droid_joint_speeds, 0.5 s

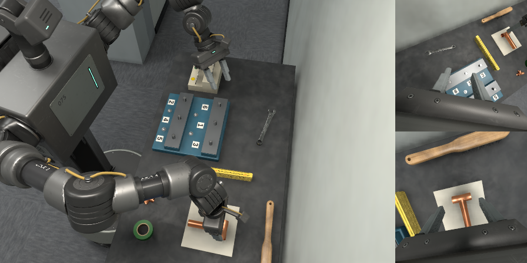R joints 111 12 -123 74 -61 19 -36, 662 -163 87, 18 3 -98, 16 -99 0, 81. L joints 130 48 -106 127 -64 5 -38, 513 232 234, 46 -27 -85, -51 -86 0, 47. Torso joints 668. Base. Camera 746 -449 1083, -23 48 -85, 93 38 -4

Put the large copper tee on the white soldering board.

[0.27, 0.06, 0.10, 0.13, -0.19, 0.16, 0.01, 0.27, 0.00, 0.00, 0.00, 0.00, 0.00, 0.00, 0.00, 0.57, 0.000, 0.000, 0.000, 0.000]
